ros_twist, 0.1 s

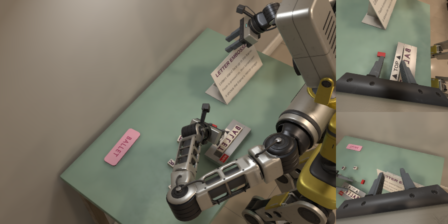R 465 -153 223, 60 37 -71, 53 -85 0, 44. L 350 105 68, 3 -68 -73, -100 -5 0, 44. Base. Camera -185 870 1445, 42 -42 -80, -79 -61 -9

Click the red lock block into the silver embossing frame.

right_twist: {linear: {x: 0.000, y: 0.000, z: 0.000}, angular: {x: 0.00, y: 0.00, z: 0.00}}
right_gripper: {position: 0.044}
left_twist: {linear: {x: 0.097, y: -0.085, z: -0.031}, angular: {x: 0.00, y: 0.01, z: 0.13}}
left_gripper: {position: 0.044}
cmd_vel: {linear: {x: 0.000, y: 0.000}, angular: {z: 0.00}}
